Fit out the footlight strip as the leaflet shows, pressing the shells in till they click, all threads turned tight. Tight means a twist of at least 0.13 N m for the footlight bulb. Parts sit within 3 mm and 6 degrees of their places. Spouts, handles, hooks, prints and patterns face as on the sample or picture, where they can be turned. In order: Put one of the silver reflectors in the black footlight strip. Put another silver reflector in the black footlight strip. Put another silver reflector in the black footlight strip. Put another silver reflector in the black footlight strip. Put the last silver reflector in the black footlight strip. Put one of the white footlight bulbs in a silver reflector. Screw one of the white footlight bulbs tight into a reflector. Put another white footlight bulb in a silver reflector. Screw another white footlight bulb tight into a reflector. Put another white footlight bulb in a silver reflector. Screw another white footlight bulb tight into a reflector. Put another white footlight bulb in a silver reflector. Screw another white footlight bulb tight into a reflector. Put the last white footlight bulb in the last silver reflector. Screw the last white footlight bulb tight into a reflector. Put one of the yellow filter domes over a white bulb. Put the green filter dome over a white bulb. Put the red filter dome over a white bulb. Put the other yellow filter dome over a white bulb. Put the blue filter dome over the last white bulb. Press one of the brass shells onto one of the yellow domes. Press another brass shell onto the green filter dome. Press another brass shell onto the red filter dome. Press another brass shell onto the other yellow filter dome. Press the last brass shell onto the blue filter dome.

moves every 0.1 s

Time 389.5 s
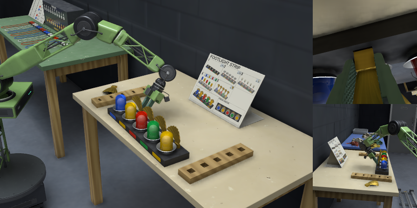C527 R480736677446578468551501414028e415632721

R500507500
R500504500
hold
hold
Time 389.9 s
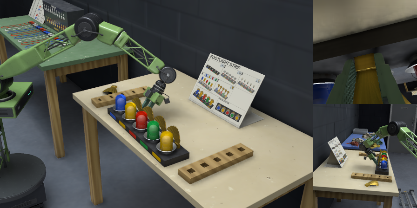C527 R480738677446578468551501414028e416633720

R499503499
R498507499
R498510498
R497513498
